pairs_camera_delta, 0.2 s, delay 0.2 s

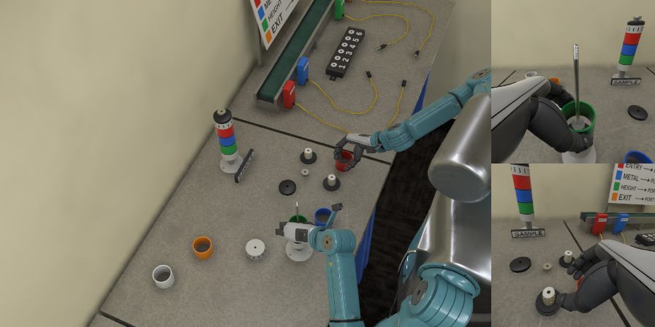R 308 -6 1811, -41 73 55, -45 -68 58, 37, tips 15 21 125, 21 72 125, 4 73 126. L 150 181 1627, 12 -1 99, 99 -1 -12, 52, tips 15 -13 124, 21 -81 125, 4 -81 125. Base. Camera 1554, -10 -60 -79

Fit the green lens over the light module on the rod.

R: position x=+0 y=+0 z=+0 grip=+1 thumb thumb_x=+0 thumb_y=+0 thumb_z=+0 index index_x=+0 index_y=+1 index_z=+1 middle middle_x=+0 middle_y=+0 middle_z=+0 | L: position x=+1 y=+8 z=+9 rotation rx=+0.1 ry=-0.1 rz=-0.1 grip=-15 thumb thumb_x=+1 thumb_y=-11 thumb_z=-1 index index_x=+0 index_y=+7 index_z=-1 middle middle_x=+0 middle_y=+4 middle_z=-1 | base forward=+0 left=+0 turn_left=+0.0
